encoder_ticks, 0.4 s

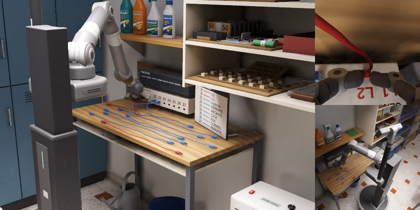R joints -37 57 -8 104 28 -30 -73, 688 304 861, 69 16 -70, -12 99 12, 8, tips 0 -18 158, 30 96 176, 0 13 160, -30 96 176. Torso joints 852. Camera -932 -1673 1544, 63 72 -27, 75 -66 0
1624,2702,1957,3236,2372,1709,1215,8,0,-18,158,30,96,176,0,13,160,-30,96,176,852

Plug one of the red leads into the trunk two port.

1621,2701,1956,3241,2374,1698,1219,12,0,-21,158,30,95,176,0,16,160,-30,96,176,852
